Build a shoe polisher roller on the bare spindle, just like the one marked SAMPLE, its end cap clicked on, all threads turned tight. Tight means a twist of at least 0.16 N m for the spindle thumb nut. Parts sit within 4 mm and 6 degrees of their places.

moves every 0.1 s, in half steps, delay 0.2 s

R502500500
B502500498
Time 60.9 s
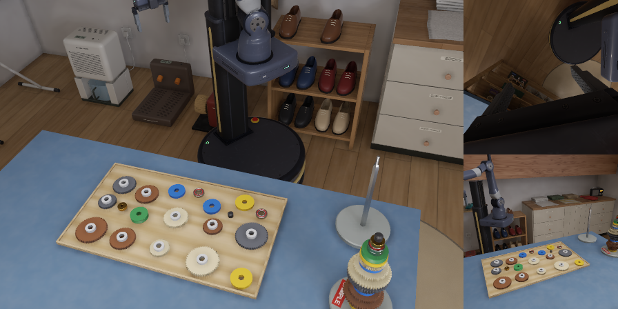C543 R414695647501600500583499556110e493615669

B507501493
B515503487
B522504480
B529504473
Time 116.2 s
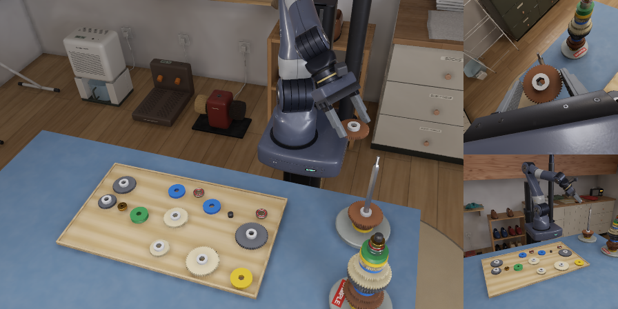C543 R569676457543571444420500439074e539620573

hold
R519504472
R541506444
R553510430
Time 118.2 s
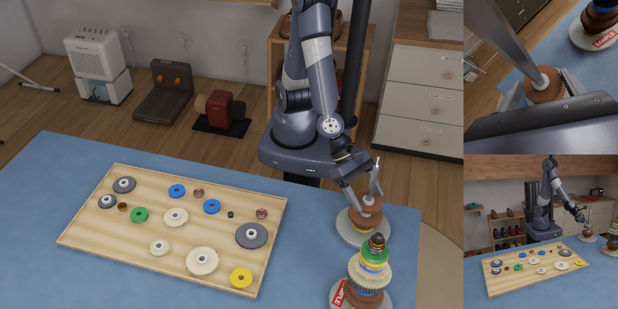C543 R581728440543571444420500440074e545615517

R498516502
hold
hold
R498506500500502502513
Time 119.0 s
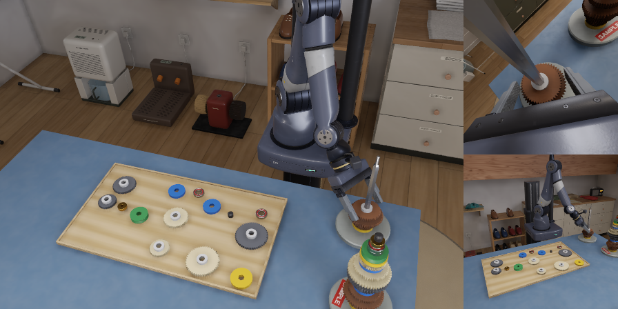C543 R581734439542571443420500440087e548617508

R483478527
R462458547
R441450559
R425460556500500500476
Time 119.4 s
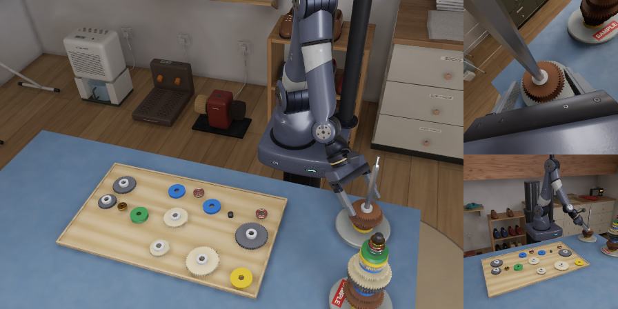C543 R578730443542571443420500440087e546616512

R404488541
R388516524
R383526515
R382528513
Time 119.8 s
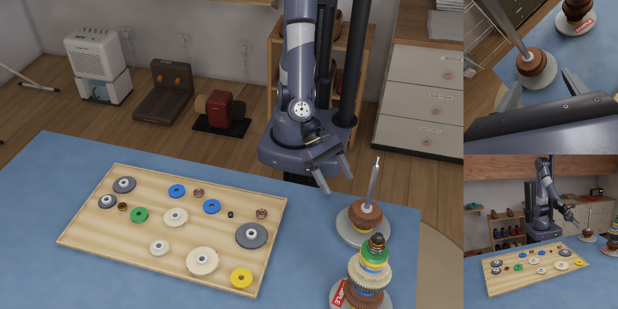C543 R560723454543570443420500440073e541612533

R380526513500502502500
R382526513
R382526513
R380526513502502500500
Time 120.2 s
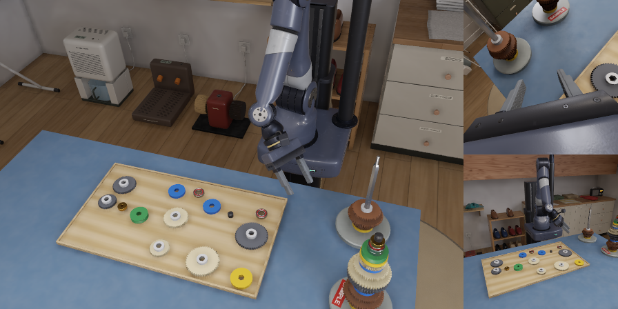C543 R535728457542570443420500440063e534613525

R380524513
R380524513500502502500
R380524513
R382524513
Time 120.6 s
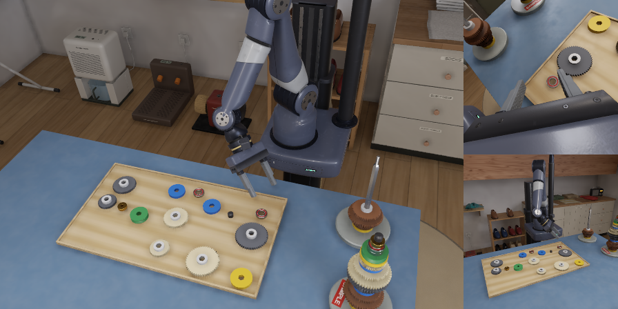C543 R509732460542570443419501441063e518617518

R382524513500502500500
R389522514
R408518510
R436514507
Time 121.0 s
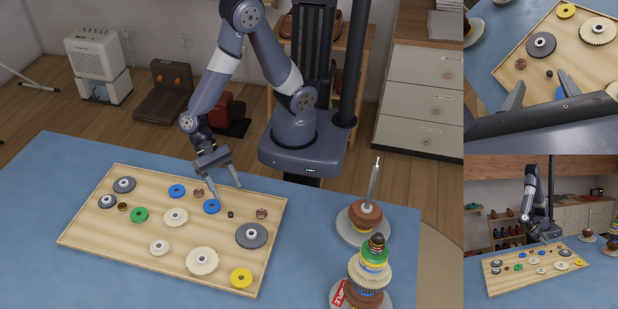C543 R484737463542570442419500442063e501624516

R468508504
hold
R500502500
hold
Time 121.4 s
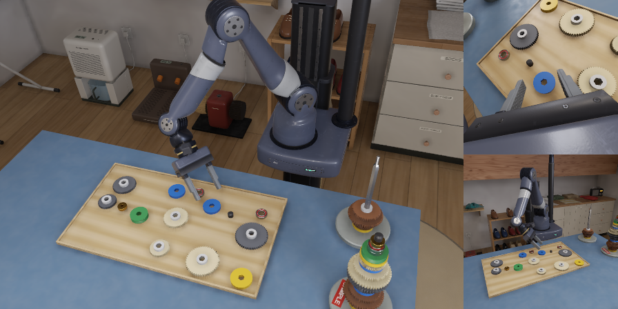C543 R472739464542570442419500442063e492629516

hold
hold
R502502500
R504502501
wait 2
R502504500500498500500
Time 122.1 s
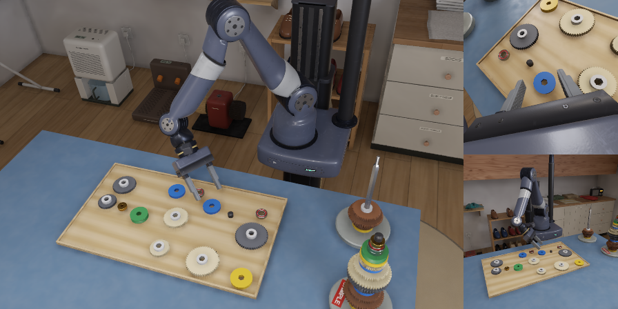C543 R472739464541570442418500442063e492629516

R507522493500486500500
R512544486500476502500
R510552488502482502500
R505546495500490500500
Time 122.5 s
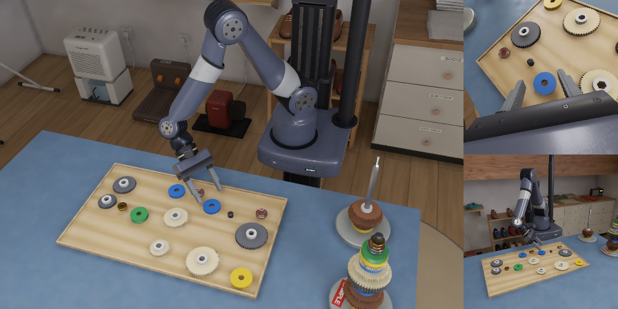C543 R473742463545571445423500437063e491630515

R502534500500496500500
R500522500
R500510500
hold
